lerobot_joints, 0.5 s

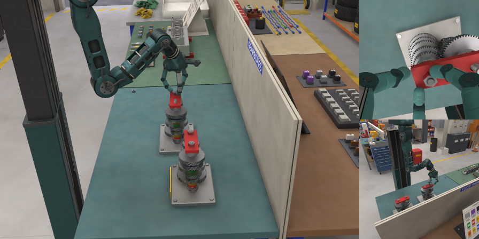R joints -13 -1 128 15 -90 161, 393 103 221, 1 0 -100, -80 -61 0, 33, tips 0 -24 152, 24 14 154, -20 12 152. Torso joints 828. Base. Camera 201 -1336 914, 12 86 -50, 99 -16 -4
{"j1.pos": -13.2, "j2.pos": -0.6, "j3.pos": 128.2, "j4.pos": 15.2, "j5.pos": -89.7, "j6.pos": 161.1, "grip.pos": 22, "thumb_x.pos": 0.0, "thumb_y.pos": -24.1, "thumb_z.pos": 152.3, "index_x.pos": 23.7, "index_y.pos": 13.7, "index_z.pos": 153.5, "middle_x.pos": -19.9, "middle_y.pos": 11.5, "middle_z.pos": 152.0, "t1.pos": 827.6, "forward.pos": 0.0, "left.pos": 0.0, "turn_left.pos": 0.0}

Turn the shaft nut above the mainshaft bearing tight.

{"j1.pos": -9.1, "j2.pos": -4.3, "j3.pos": 132.0, "j4.pos": 17.9, "j5.pos": -91.1, "j6.pos": 158.3, "grip.pos": 21, "thumb_x.pos": 0.0, "thumb_y.pos": -23.4, "thumb_z.pos": 152.7, "index_x.pos": 20.6, "index_y.pos": 12.0, "index_z.pos": 152.1, "middle_x.pos": -20.2, "middle_y.pos": 11.8, "middle_z.pos": 152.6, "t1.pos": 827.6, "forward.pos": 0.0, "left.pos": 0.0, "turn_left.pos": 0.0}
